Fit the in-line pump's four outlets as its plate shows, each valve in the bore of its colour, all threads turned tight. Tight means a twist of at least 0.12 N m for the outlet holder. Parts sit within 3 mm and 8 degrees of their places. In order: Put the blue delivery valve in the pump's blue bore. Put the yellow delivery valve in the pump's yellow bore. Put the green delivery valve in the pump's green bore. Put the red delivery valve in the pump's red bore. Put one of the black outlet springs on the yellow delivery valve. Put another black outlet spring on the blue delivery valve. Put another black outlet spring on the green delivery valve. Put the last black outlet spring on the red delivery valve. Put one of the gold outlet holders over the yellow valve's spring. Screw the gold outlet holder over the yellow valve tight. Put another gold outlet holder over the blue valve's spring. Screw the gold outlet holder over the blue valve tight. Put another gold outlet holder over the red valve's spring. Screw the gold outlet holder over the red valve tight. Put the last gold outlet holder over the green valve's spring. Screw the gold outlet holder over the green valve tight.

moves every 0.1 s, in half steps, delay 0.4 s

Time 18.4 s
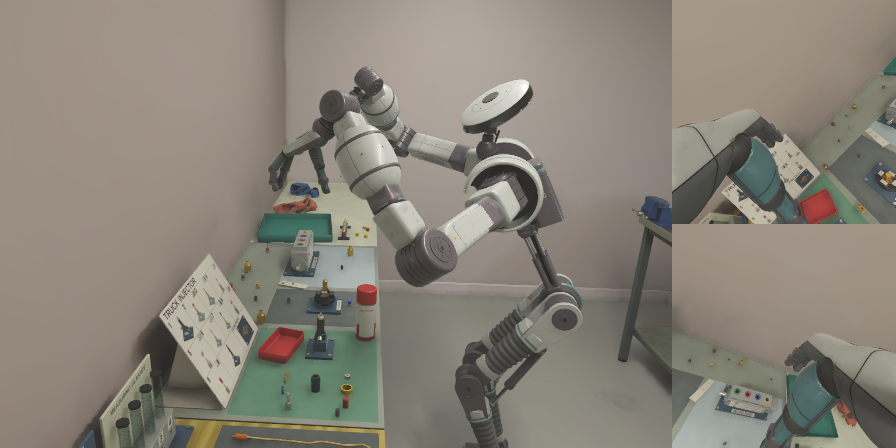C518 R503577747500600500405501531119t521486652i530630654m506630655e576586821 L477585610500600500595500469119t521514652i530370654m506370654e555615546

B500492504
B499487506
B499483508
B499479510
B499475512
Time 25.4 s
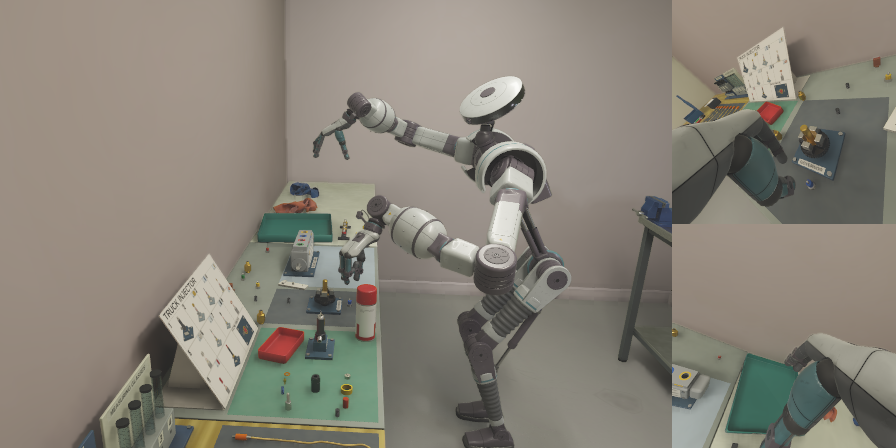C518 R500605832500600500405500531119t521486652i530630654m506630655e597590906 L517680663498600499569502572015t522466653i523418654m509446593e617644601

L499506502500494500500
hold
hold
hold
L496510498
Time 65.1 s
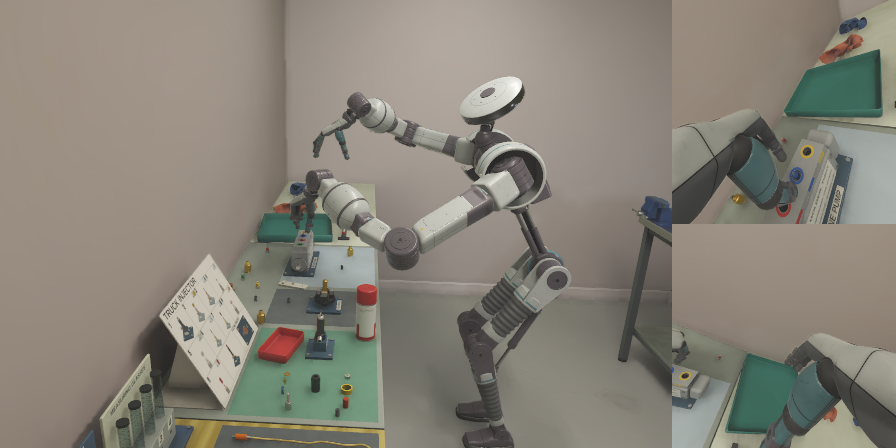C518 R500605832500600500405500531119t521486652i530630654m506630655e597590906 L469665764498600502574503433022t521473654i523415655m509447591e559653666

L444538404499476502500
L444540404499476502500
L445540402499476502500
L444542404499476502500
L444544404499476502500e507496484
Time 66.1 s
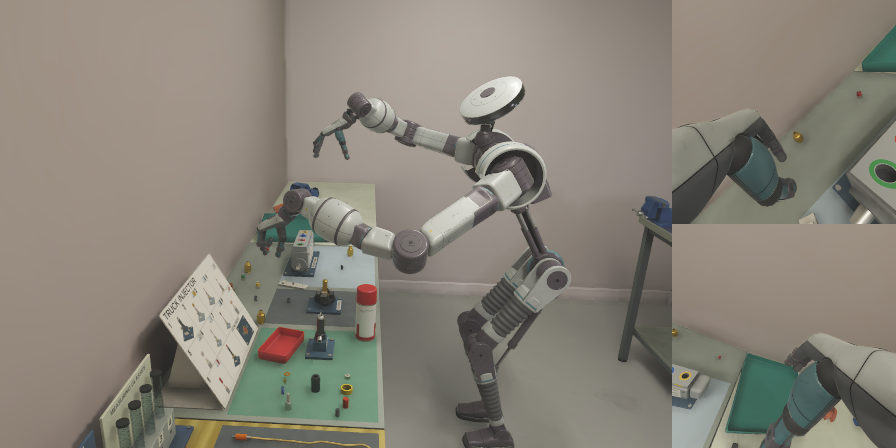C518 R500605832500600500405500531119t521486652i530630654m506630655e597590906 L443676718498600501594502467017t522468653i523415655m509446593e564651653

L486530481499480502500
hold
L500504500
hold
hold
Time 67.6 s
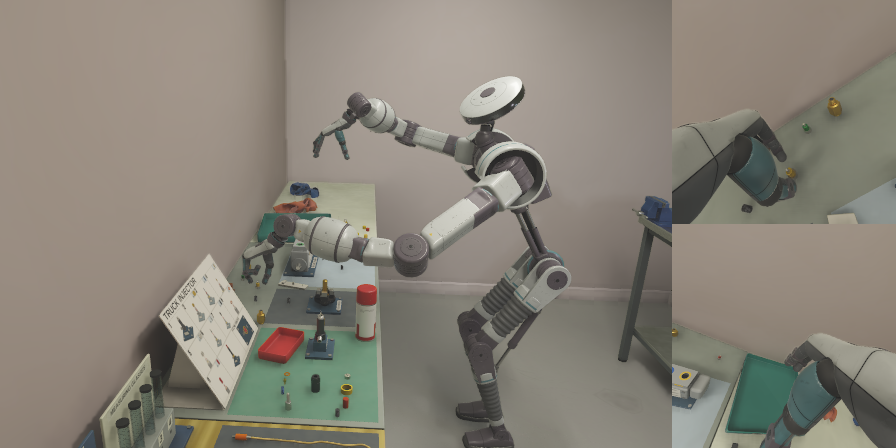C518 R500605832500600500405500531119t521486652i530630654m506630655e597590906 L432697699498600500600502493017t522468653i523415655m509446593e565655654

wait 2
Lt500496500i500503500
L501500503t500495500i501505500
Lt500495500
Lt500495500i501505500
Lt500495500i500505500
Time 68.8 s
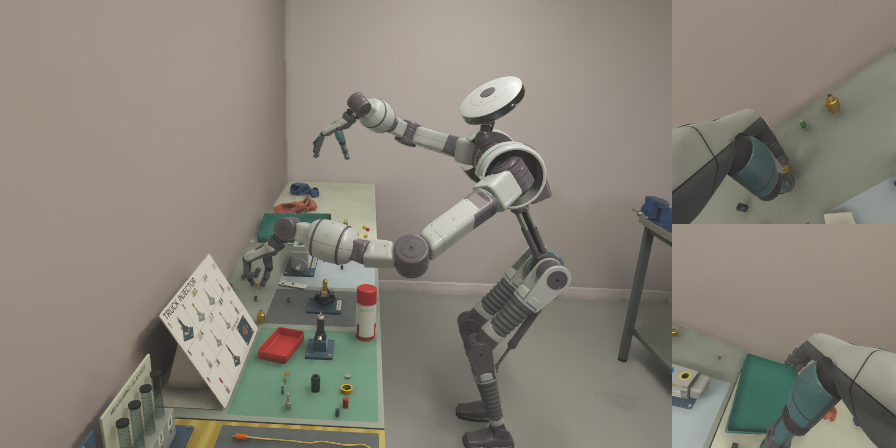C518 R500605832500600500405500531119t521486652i530630654m506630655e597590906 L432699699498600500600502493005t522460653i524423655m509446593e566656655

Lt501495498i501505498m500500498
L500502500t501491497i501508497m500501496
Li501509497
Lt501491497m500500496
Lm500500496
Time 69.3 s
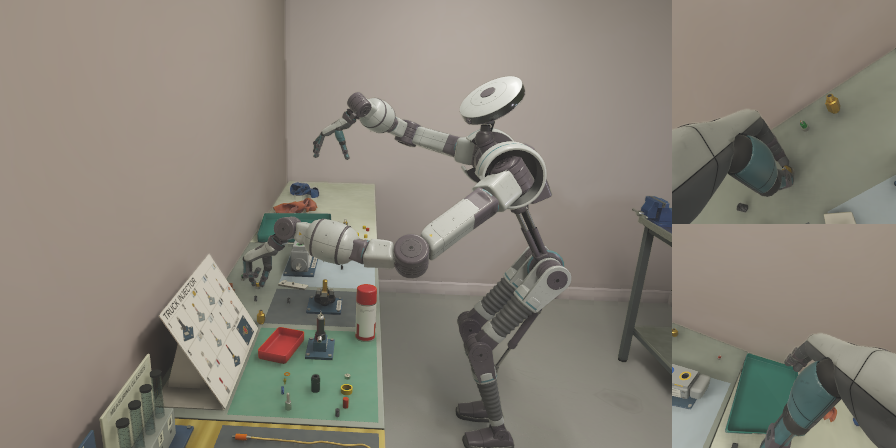C518 R500605832500600500405500531119t521486652i530630654m506630655e597590906 L432699699498600500600502493000t521456654i524427655m509446593e566656655

Lm500500496
Lm500500496
hold
Lm500500496
hold
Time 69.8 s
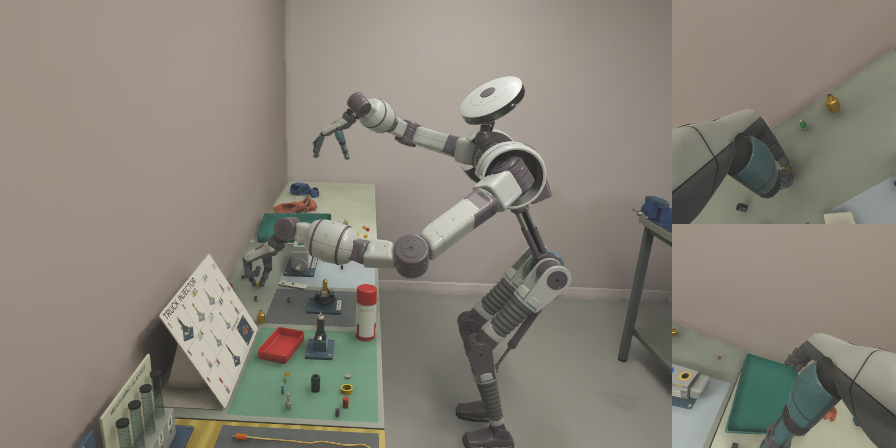C518 R500605832500600500405500531119t521486652i530630654m506630655e597590906 L432699699498600500600502493000t521455653i524428655m509446586e566656655

hold
Lt502491498m500499498
hold
hold
Lm500499499
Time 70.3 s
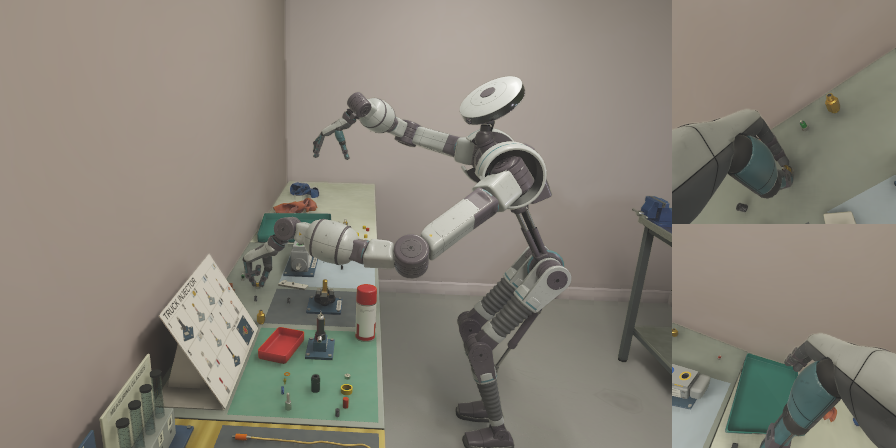C518 R500605832500600500405500531119t521486652i530630654m506630655e597590906 L432699699498600500600502493000t521455653i524428655m509446581e566656655

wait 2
L501478503500504500500
L505456509500508500500
L512434527499510502500
L526430546500512500500e494480489
L534428567500514500500
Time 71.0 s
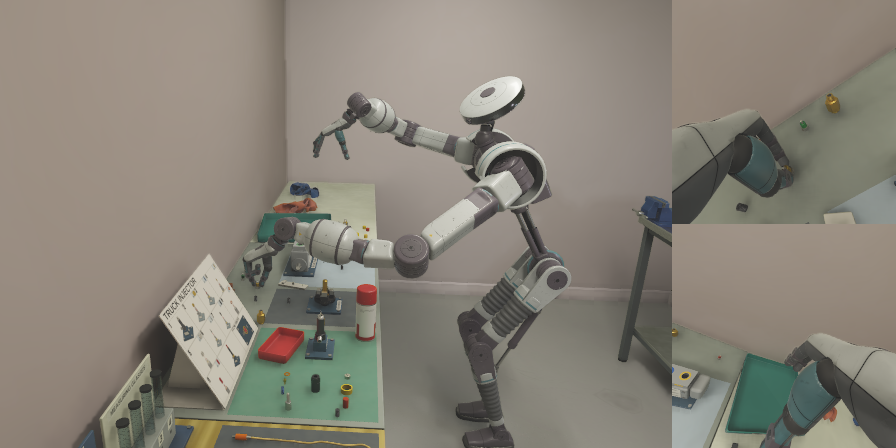C518 R500605832500600500405500531119t521486652i530630654m506630655e597590906 L432699699498600500600502493000t521455653i524428655m509444579e566656655

L542434579500514500500
L547446592501514498500
L546452594501514498500
L546454594501514498500
L548456595501514498500e484492521
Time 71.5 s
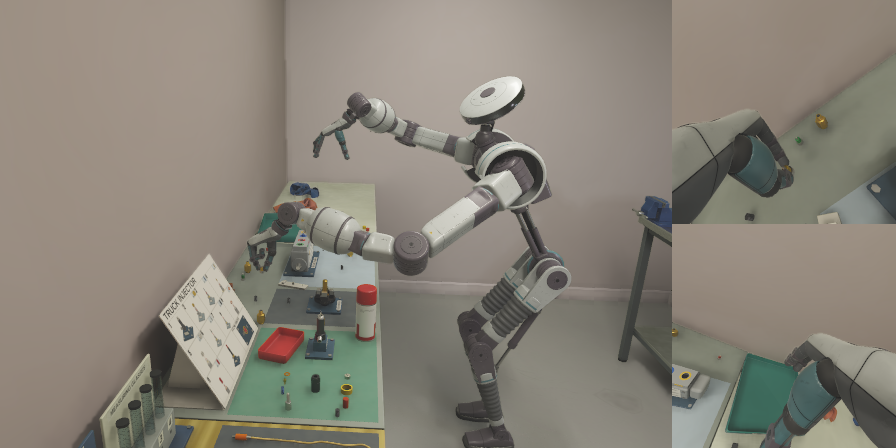C518 R500605832500600500405500531119t521486652i530630654m506630655e597590906 L436684707497600500599503484000t521455653i524428655m509444579e564652652

L548456595501516498500
L548456595501516498500
L548456595500514500500
L548456595500514500500
L548458595501514498500
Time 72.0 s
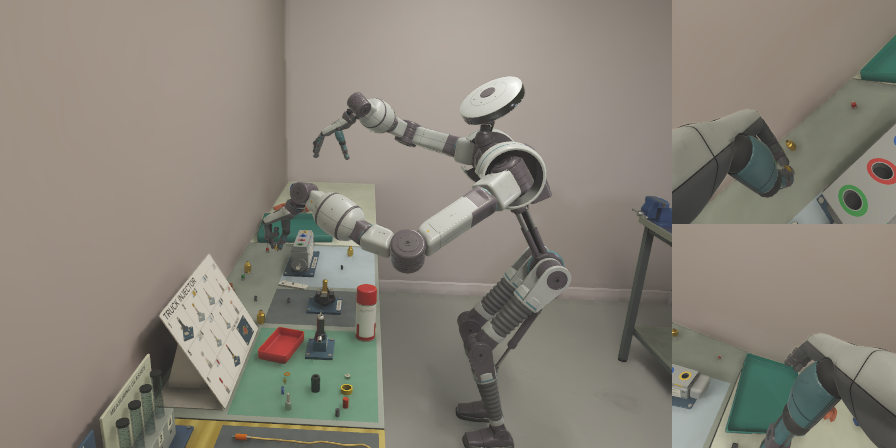C518 R500606832500600500405500531119t521486652i530630654m506630655e597590906 L448672731497600500596503472000t521455653i524428655m509444579e562652657

L549460598501514498500e477488542
L549474598500514500500e481492544
L550490596500514500500e486500546
L540520579501514498500e497516538
L530548557501514498500e505526524
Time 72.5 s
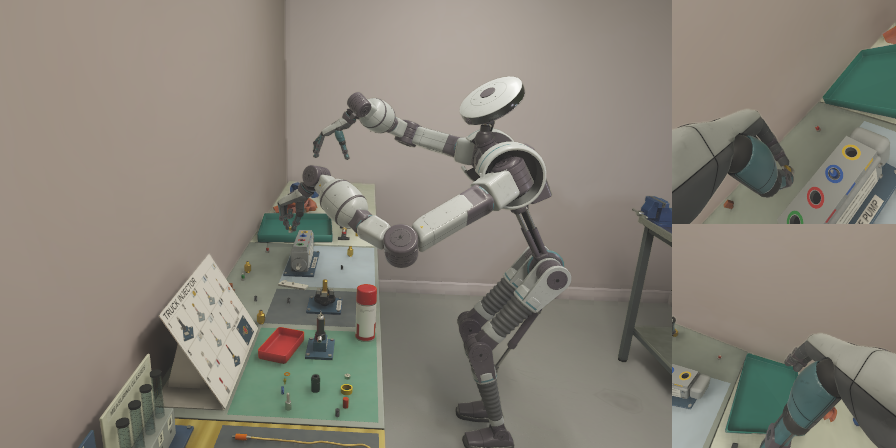C518 R500605832500600500405500531119t521486652i530630654m506630655e597590906 L461661755497600501591503460000t521455653i524428655m509444579e557650665

L515560531501514498500
L504546511502514501500
L500526500
L501510498
hold
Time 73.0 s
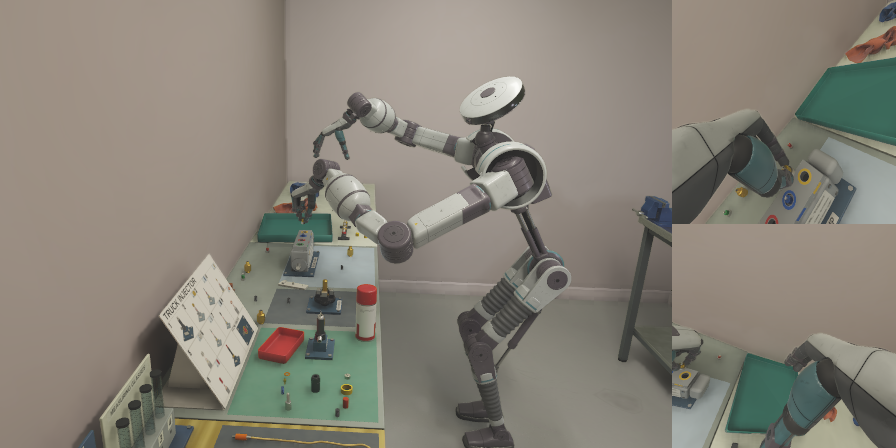C518 R500606832500600500405500531119t521486652i530630654m506630655e597591906 L472662777497600501586503449000t521455653i524428655m509444578e555652675

hold
hold
L498502499
L500506500
L500508500
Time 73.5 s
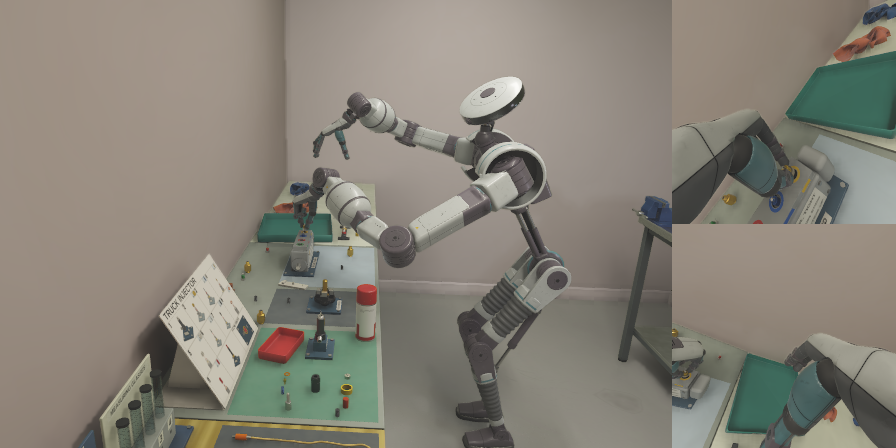C518 R500605832500600500405500531119t521486652i530630654m506630655e597590906 L472668778497600502582503444000t521455653i524428655m509444578e557655675

L500508500
L500506500
L500508500
L500508500
L500506500
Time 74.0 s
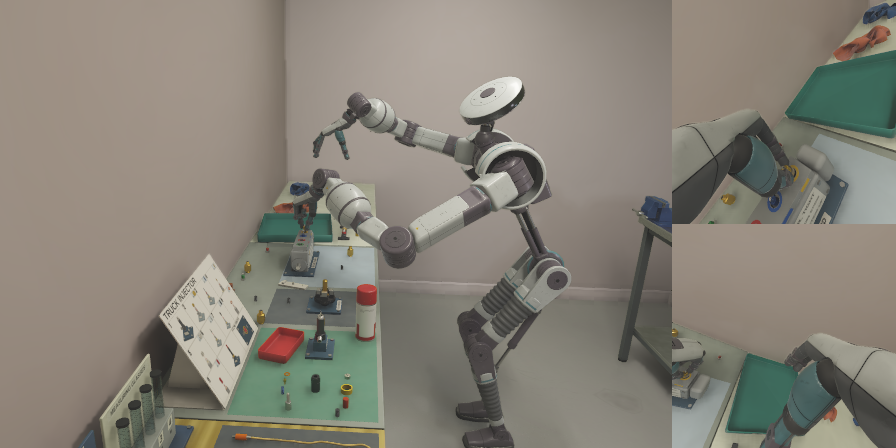C518 R500605832500600500405500531119t521486652i530630654m506630655e597590906 L472669778497600502583503444000t521455653i524428655m509444578e557655675

L500506500
L500506500
hold
hold
L500502500t502493498i501506498
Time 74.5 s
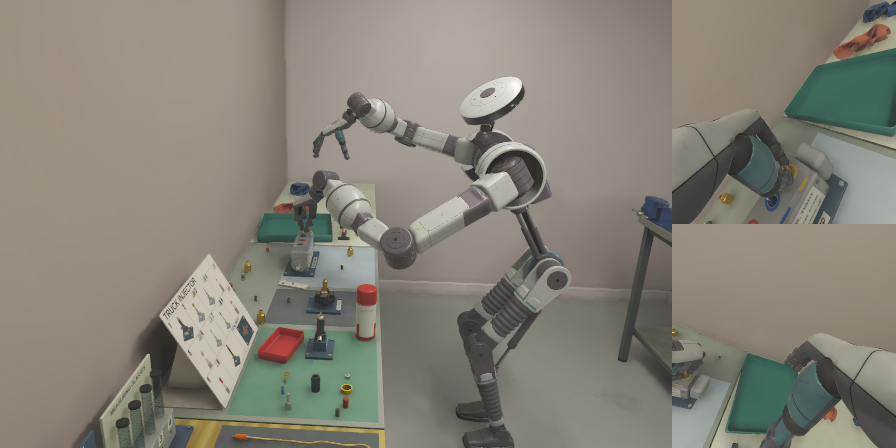C518 R500605832500600500405500531119t521486652i530630654m506630655e597590906 L472671778497600502583503444000t521455653i524428655m509444578e557656675

Lt500498499i500502499
Lt500501500i500499500
hold
Lt500501500
Lt500502500i500500499
Lt500504500i499498499
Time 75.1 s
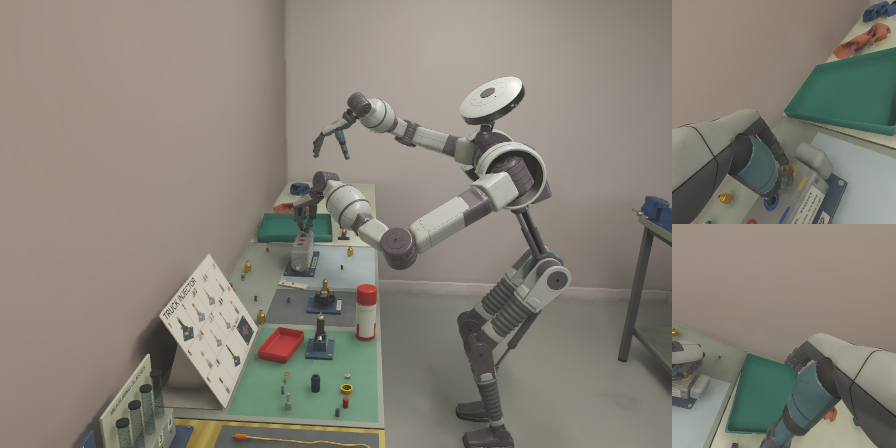C518 R500605832500600500405500531119t521486652i530630654m506630655e597590906 L472672778497600502583503444000t521455653i524427655m509444578e558657675

Lt500510500i499493500m500501503
Lt500515500i498489500m500500505
Lt500515500i499493500m500503507
Lt500511500m500501508
Lm500499505
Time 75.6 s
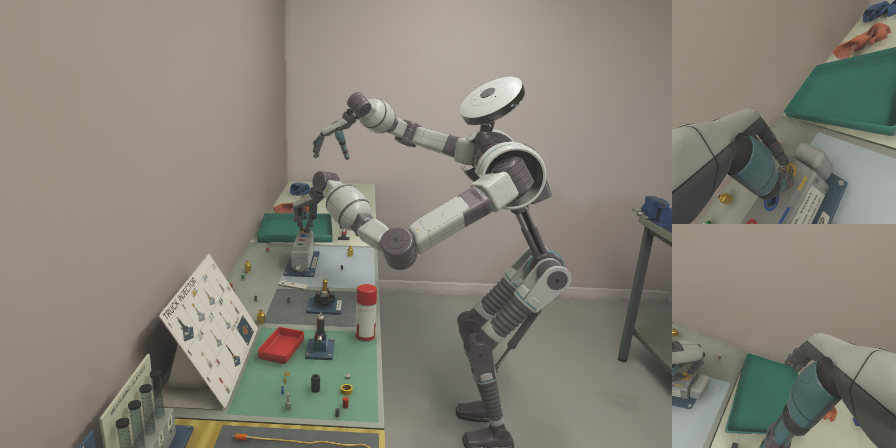C518 R500605832500600500405500531119t521486652i530630654m506630655e597590906 L472672778497600502583503444003t521458653i524424654m509445579e558657675

L500496500m500499505
L500478500t500500501
L495458496500498500500t500496501m500500503
L478446480500492500500t500494500
L461454459500486500500t500495500
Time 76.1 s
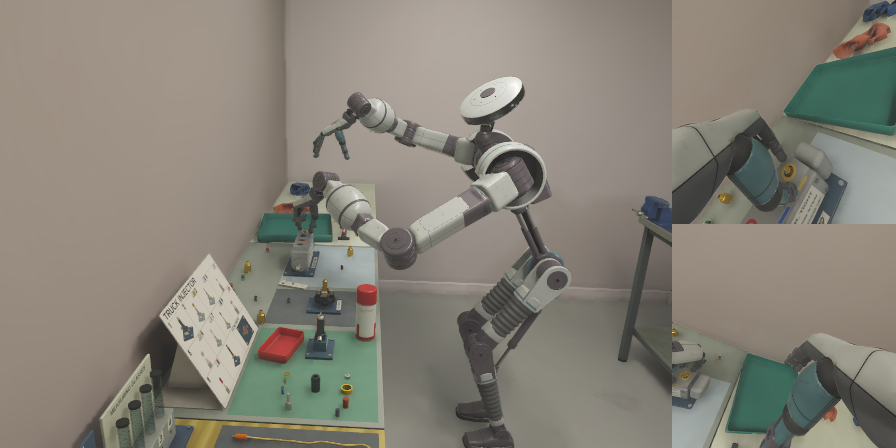C518 R500605832500600500405500531119t521486652i530630654m506630655e597590906 L472672778497600502583503444023t521474653i523416654m509446589e558657675

L440476437500484500500t500497500
L431504424500484500500m499500501e497480477
L424524419500484500500
L424530419500484500500
L425534422500484500500
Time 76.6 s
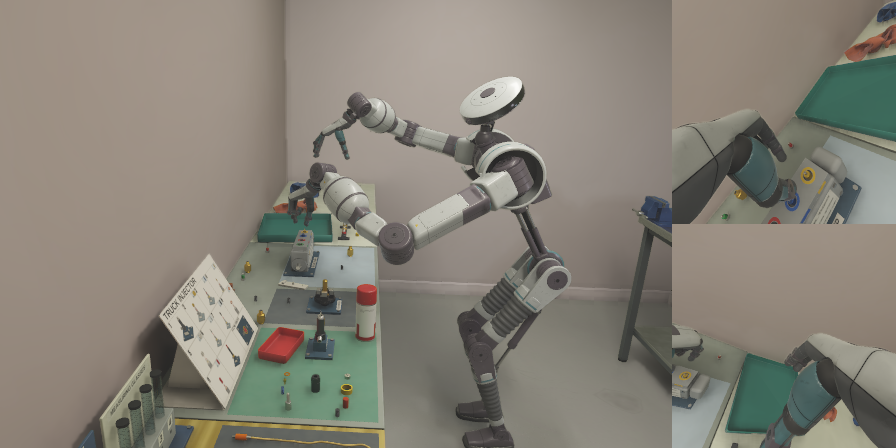C518 R500605832500600500405500531119t521486652i530630654m506630655e597590906 L467662773497600502586503449018t521469653i523416654m509446592e555652674

L427534422499484502500
L427534422499484502500
L427538422499482502500
L427538422499482502500
L427538422499484502500
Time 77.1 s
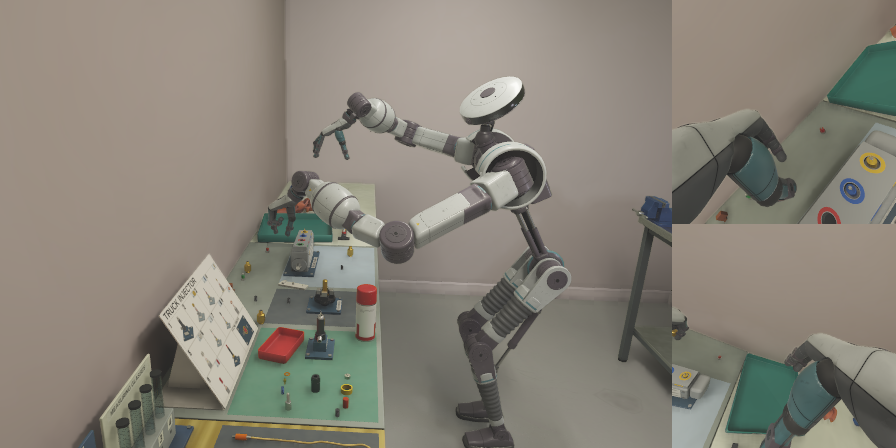C518 R500605832500600500405500531119t521486652i530630654m506630655e597590906 L448668753498600501592502462018t521468653i523416654m508446593e555649670

L427538422499484502500e490482509
L430542426499484502500
L437542433498484504500
L446544444498484504500
L462540462498482504500
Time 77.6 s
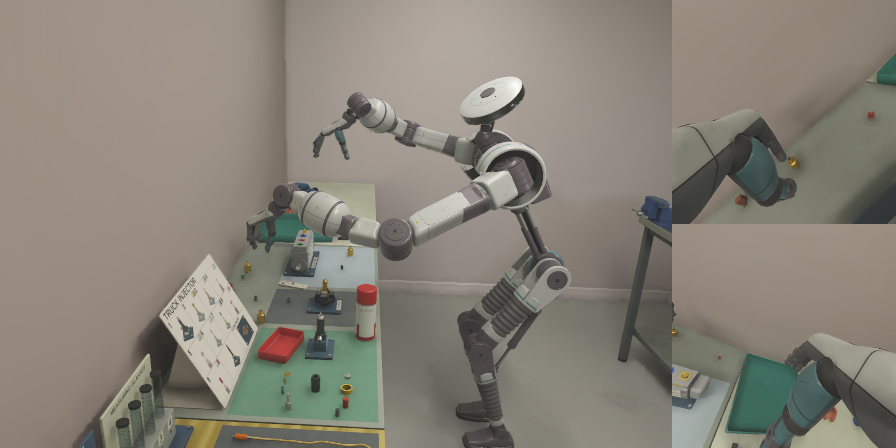C518 R500605832500600500405500531119t521486652i530630654m506630655e597590906 L429677732498600501597502475018t521468653i523416654m508446593e554647671

L477534479499484502500
L491520492499490502500
L496508498
hold
hold
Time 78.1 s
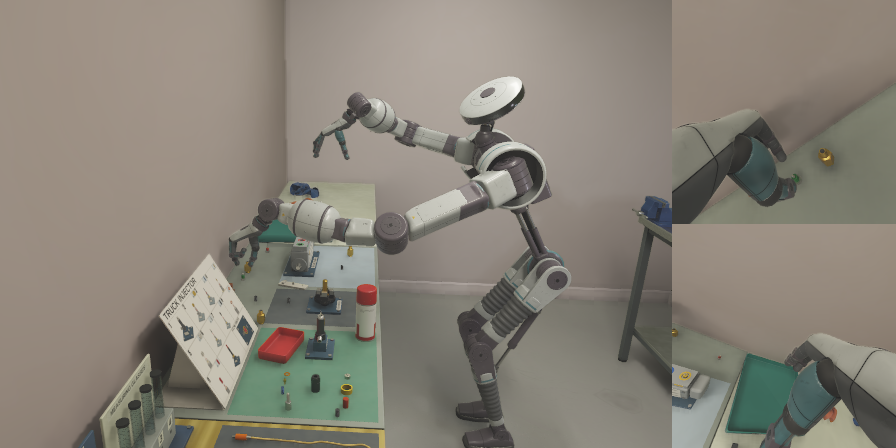C518 R500606832500600501405500531119t521486652i530630654m506630655e597590906 L416688718498600501599502490017t521468653i523416654m508446593e551643676

L500512500
L500522500
L500530500
L500528500
L500528500
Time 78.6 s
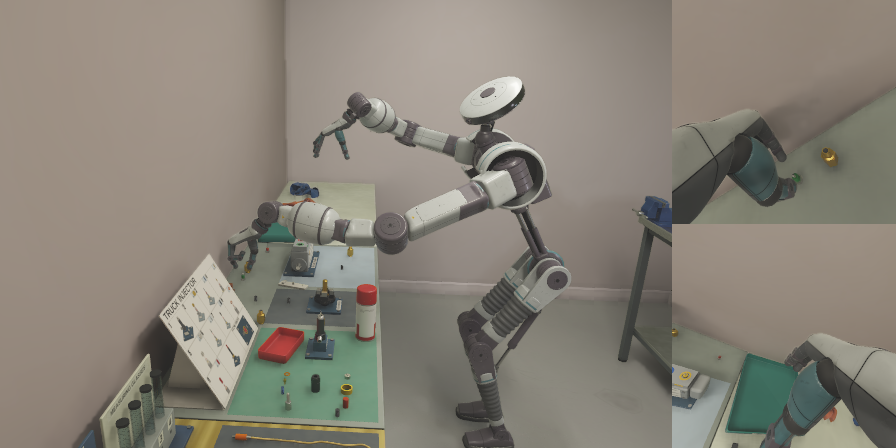C518 R500605832500600500405500531119t521486652i530630654m506630655e597590906 L415690718497600500600503492017t521468653i523416654m508446593e551644677

L500524500
L500518500
L500514500
L500508500
hold
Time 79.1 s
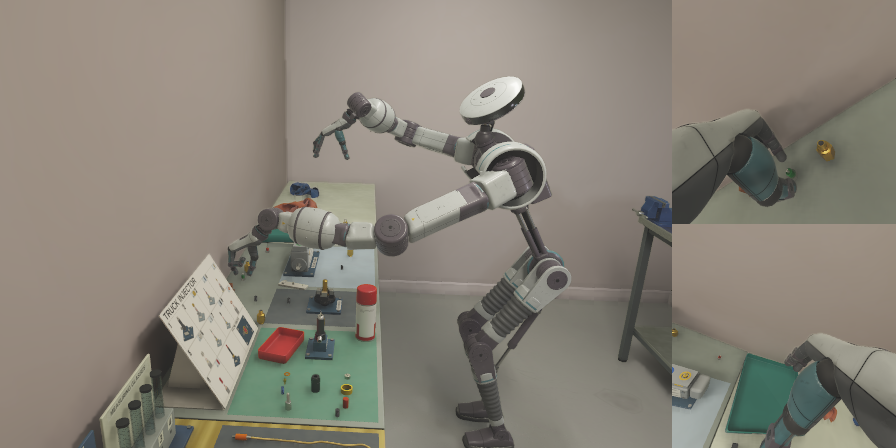C518 R500605832500600500405500531119t521486652i530630654m506630655e597590906 L415697718497600500600503492017t521468653i523416654m508446593e551646679

hold
Lt500498500
L501500498t500495500i500503501
Lt500495500
Lt500495500i501504500
Lt500495500i501506500
Lt500495500i501506500
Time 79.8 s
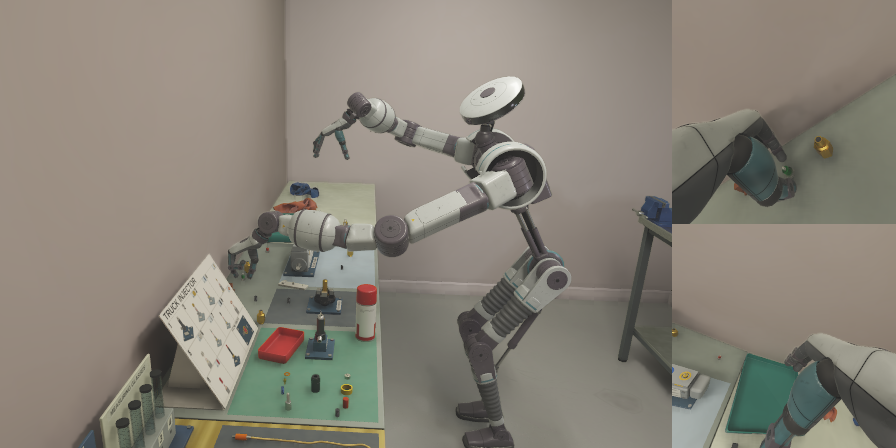C518 R500605832500600500405500531119t521486652i530630654m506630655e597590906 L415699718497600500600503492017t521468653i523416654m508446593e552647679

Lt499495500i500505500
Lt499495500i500506500
Lt500495500i501506500
Lt500495500i501506500
Lt501497499i501504499
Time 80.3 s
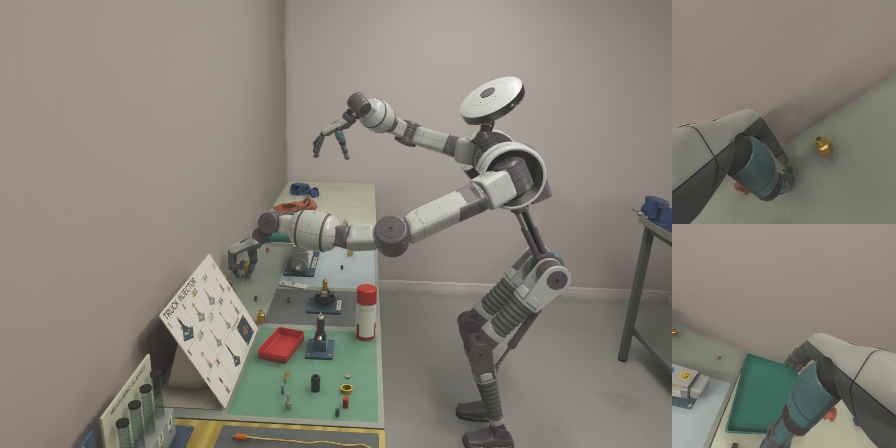C518 R500605832500600500405500531119t521486652i530630654m506630655e597590906 L415699717497600500600503492006t522460653i524422655m508446593e552647679

Lt501494497i501507497m501500497
Lt501490496i501510496m501501496
Li501509497m500500496
Lm500500496
Lm500500496
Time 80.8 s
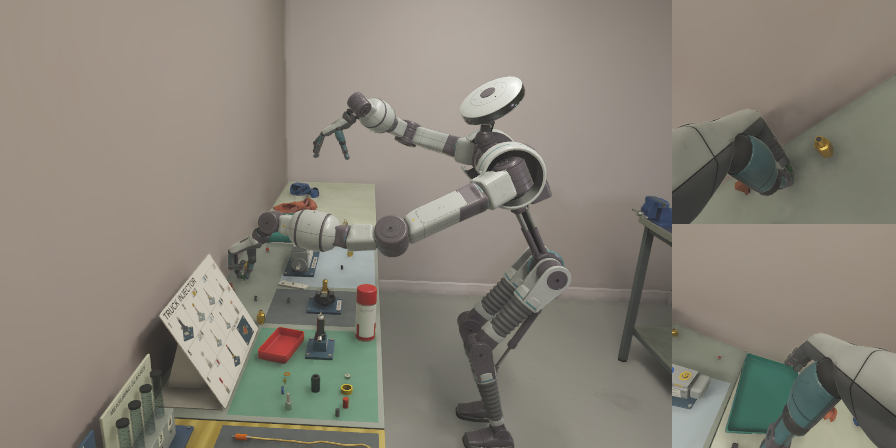C518 R500605832500600500405500531119t521486652i530630654m506630655e597590906 L415699717497600500600503492000t521456654i524427656m508446593e552647679

Lm500500496
hold
Lm500500496
hold
Lt502491497m500500496
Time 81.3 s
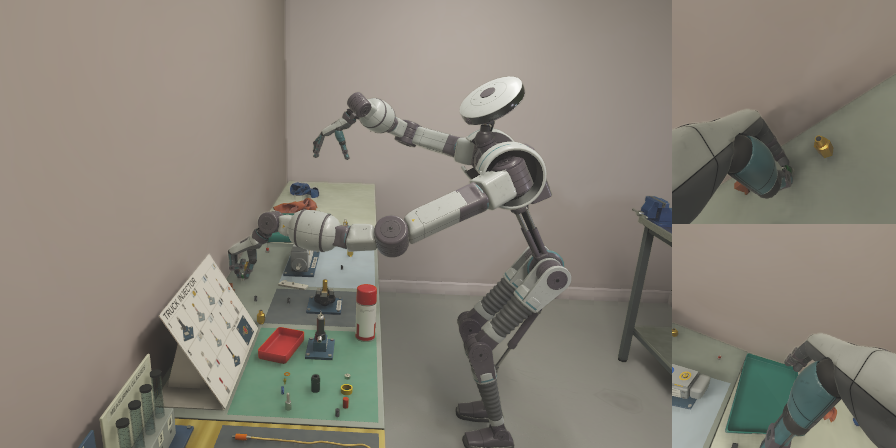C518 R500605832500600500405500531119t521486652i530630654m506630655e597590906 L415699717497600500600503492000t521455653i524428655m509446586e552647679

hold
Lt502491498m500499498
hold
hold
hold
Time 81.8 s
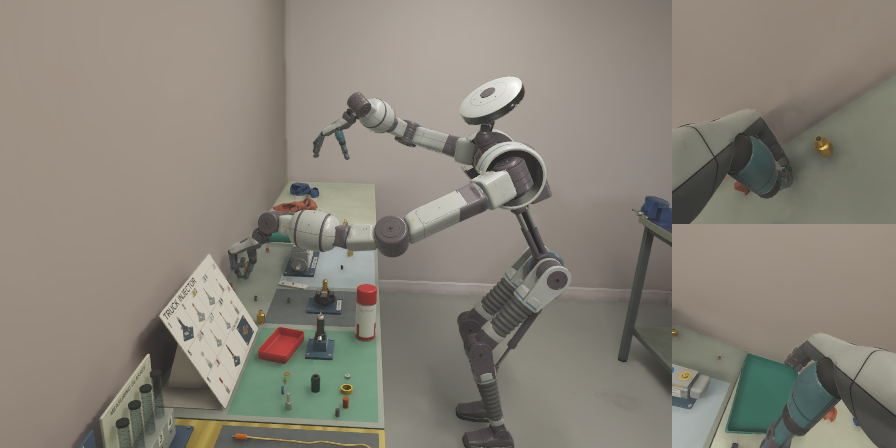C518 R500605832500600500405500531119t521486652i530630654m506630655e597590906 L415699717497600500600503492000t521455653i524428655m509446581e552647679

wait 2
L502478501500506500500
L509456504500514500500
L526434511500520500500e507488459
L547432518500524500500
L567430527500526500500
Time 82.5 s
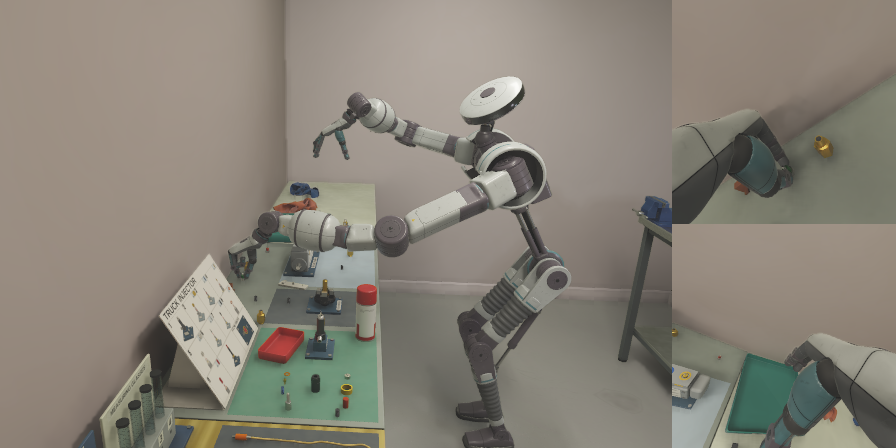C518 R500605832500600500405500531119t521486652i530630654m506630655e597590906 L415699717497600500600503492000t521455653i524428655m509445579e552647679

L581436533501526498500
L590444539502526496500
L592450540502526496500
L593452541502526496500
L596454540501526498500e522504455
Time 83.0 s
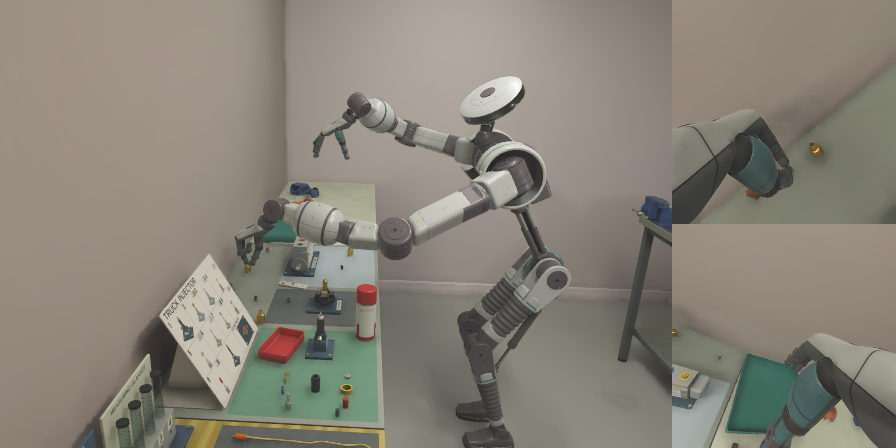C518 R500605832500600500405500531119t521486652i530630654m506630655e597590906 L424684721496600500597504476000t521455653i524428655m509445579e555647669

L597456542501528498500e520500459
L596462540502528496500
L590470539502526496500
L579484534502526496500
L555504524502526496500
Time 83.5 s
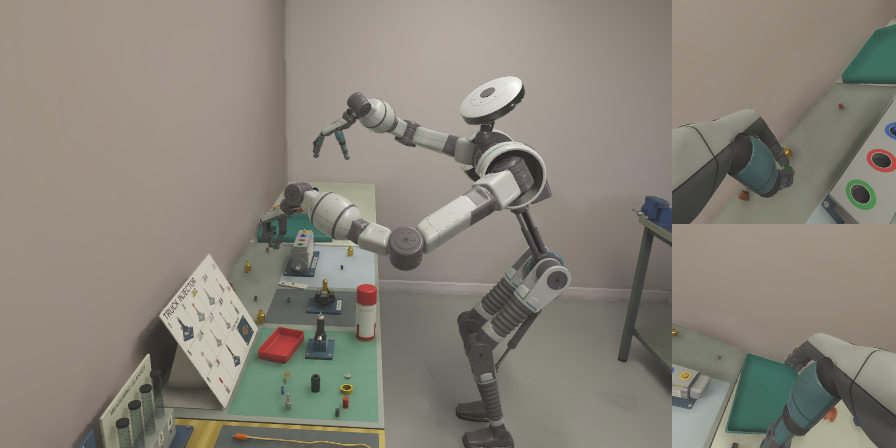C518 R500606832500600500405500531119t521486652i530630654m506630655e597590906 L447671731496600501589504455000t521455653i524428655m509445579e562650656

L530520511502526496500
L511520505
L501508503501506498500
hold
hold
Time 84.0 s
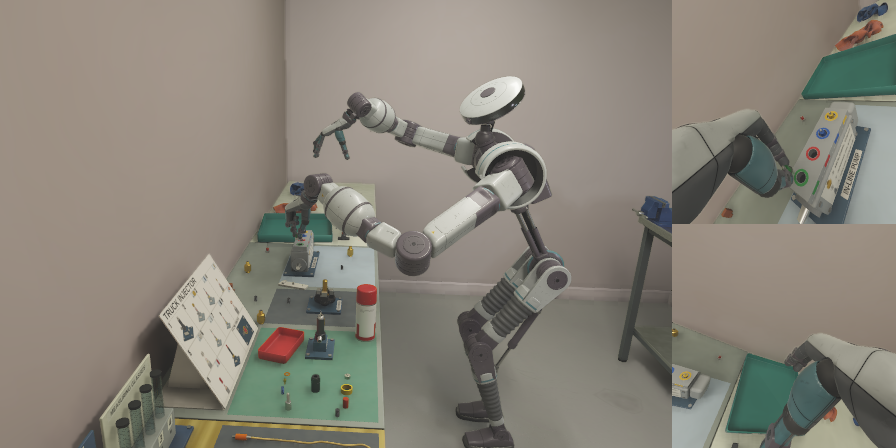C518 R500605832500600500405500531119t521486652i530630654m506630655e597590906 L467665740496600501576504436000t521455653i524428655m509445579e566652649

hold
L501502498t503491497m500499499
L501506498
L500510500
L500510500
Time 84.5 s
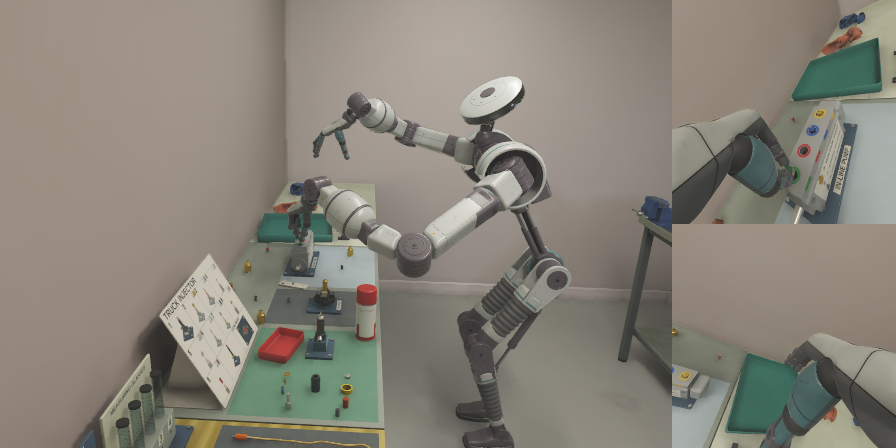C518 R500605832500600500405500531119t521486652i530630654m506630655e597590906 L469668740498600502572503430000t521455653i524428655m509445579e567652649

L500508500
L500508500
L500508500
L502508501
L500506500
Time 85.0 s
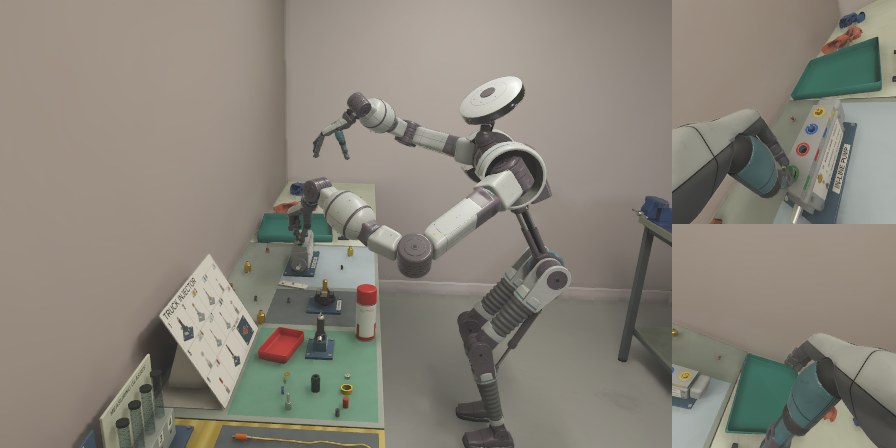C518 R500605832500600500405500531119t521486652i530630654m506630655e597590906 L469669740498600502572503430000t522455653i524428655m509444578e567653649

L500506500
L500504500
hold
hold
Lt501493498i501507498
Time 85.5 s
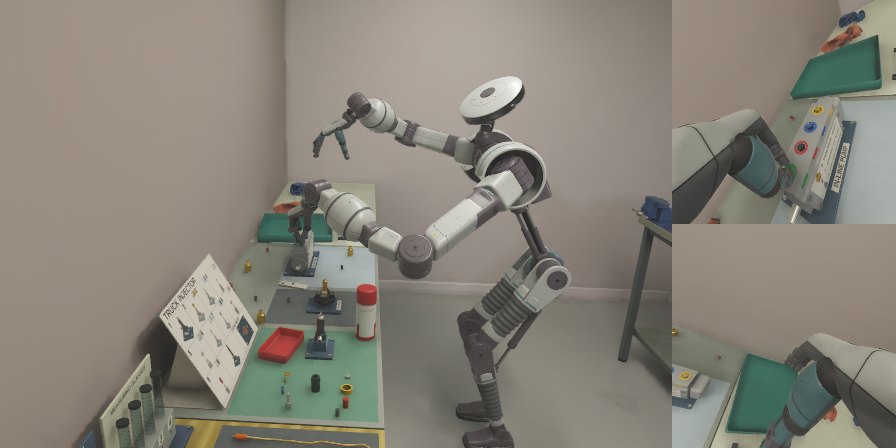C518 R500605832500600500405500531119t521486652i530630654m506630655e597590906 L469671740498600502572503430000t522455653i524428655m509444578e568654649

Lt500498499i500502499
Lt500501500i500499500
hold
Lt500501500i500499500
hold
Lt501503500i500497500
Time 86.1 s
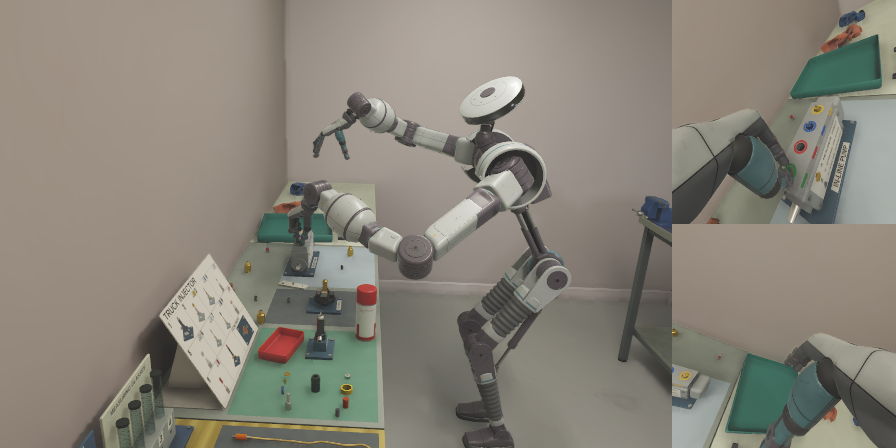C518 R500605832500600500405500531119t521486652i530630654m506630655e597590906 L469672740498600502572503430000t521456653i524427655m509444578e568654649

Lt501507500i499494500m500502503
Lt500510500i499491500m500500505
Li499493500m500501510
hold
Lm500499505
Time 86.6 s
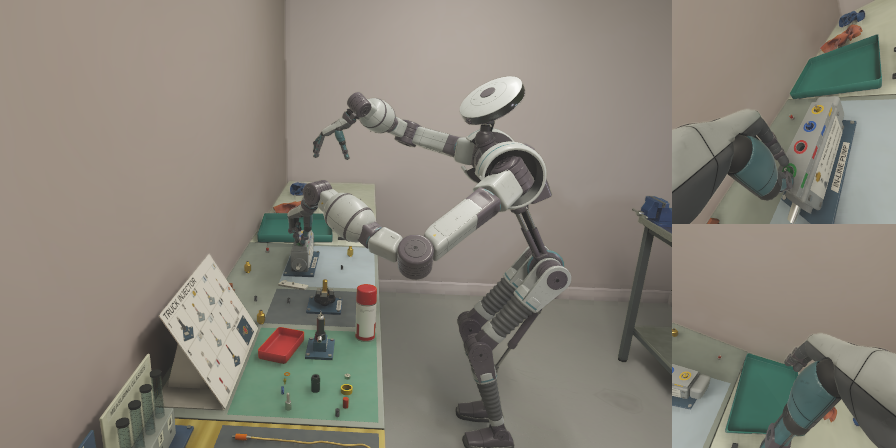C518 R500605832500600500405500531119t521486652i530630654m506630655e597590906 L469672740498600502572503430005t522459653i524424655m509444578e568654649

L500498500m500500503
L499478502m500501504
L494460508500496500500
L475462537500486500500m500500502
L454484565500478500500
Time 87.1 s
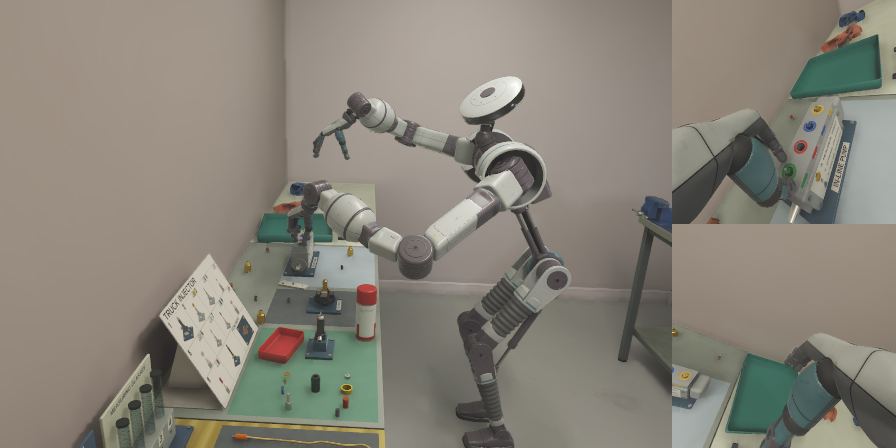C518 R500605832500600500405500531119t521486652i530630654m506630655e597590906 L469672740498600502572503430017t521468653i523416655m509445589e568654649

L438506587498474499500
L431518594497472501500
L432526597499472502500e458490602
L432528595500472504500e462488603
L433530593498472504500
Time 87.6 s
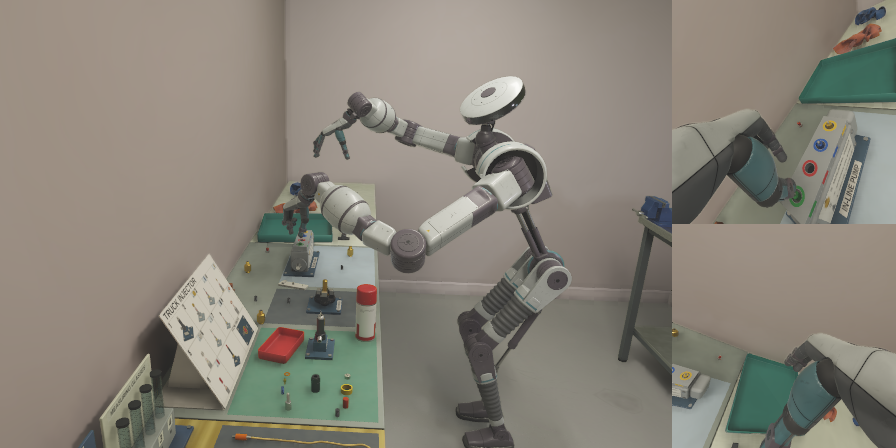C518 R501605832500600501405500531119t521486652i530630654m506630655e597590906 L463666749498600502579503438017t521468653i523416655m509446593e562652656

L432534595498472504500
L433540593498470504500
L437546588498470504500
L447554577498472504500
L457558560500472504500
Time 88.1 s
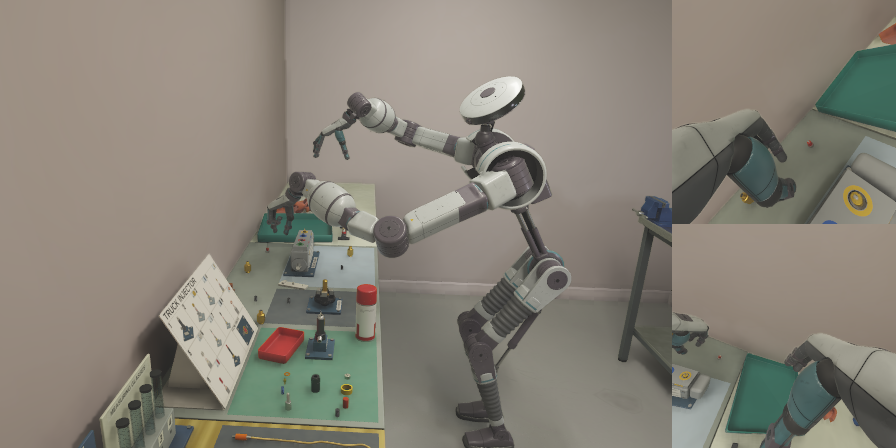C518 R500605832500600501405500531119t521486652i530630654m506630655e597590906 L446672772499600501591502459017t521468653i523416655m509446593e552649682

L472556538500472504500
L485546520500474504500
L495528507498482504500
hold
hold
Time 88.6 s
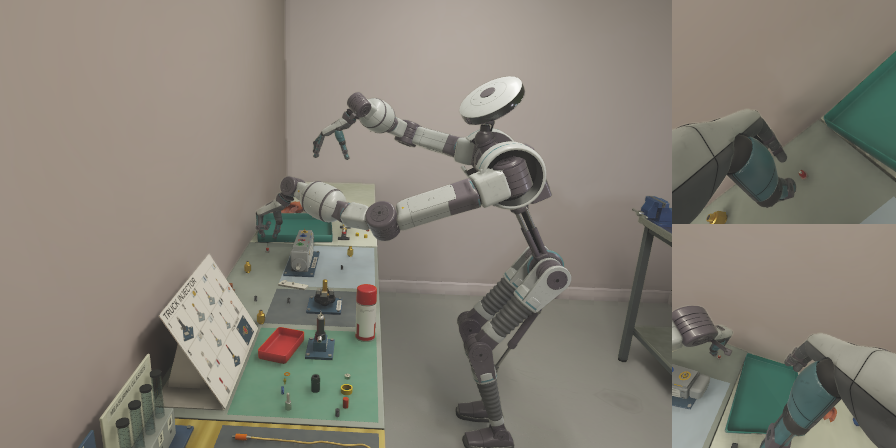C518 R500606832500600500405500531119t521486652i530630654m506630655e597590906 L432685791499600501598501482017t521468653i523416655m509446593e548644712

hold
L498512499
L498524499
L498532499
L500530500
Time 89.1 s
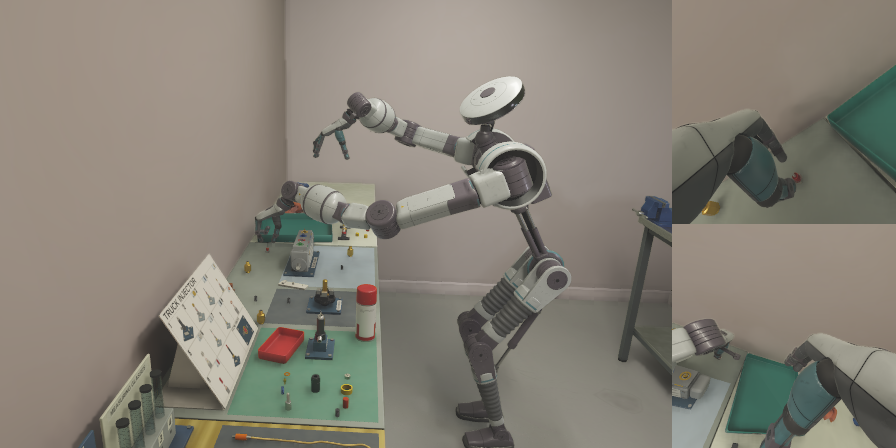C518 R500605832500600500405500531119t521486652i530630654m506630655e597590906 L431690793497600500600503493017t521468653i523416655m509446593e549644718

L500526500e501504498
L500522500
L498516499
L502514501
L500508500
